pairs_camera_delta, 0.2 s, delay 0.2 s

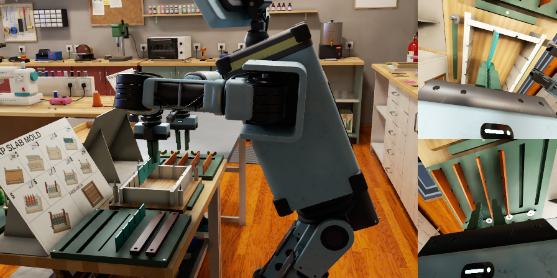R -99 30 1720, 2 96 26, -98 -3 19, 20. L -186 67 1512, 2 97 26, 98 3 -19, 3. Base. Camera 555, -2 -96 -26

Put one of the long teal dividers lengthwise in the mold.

R: position x=+0 y=+0 z=+0 | L: position x=-1 y=+11 z=+2 rotation rx=-0.1 ry=+0.0 rz=+0.0 grip=-3
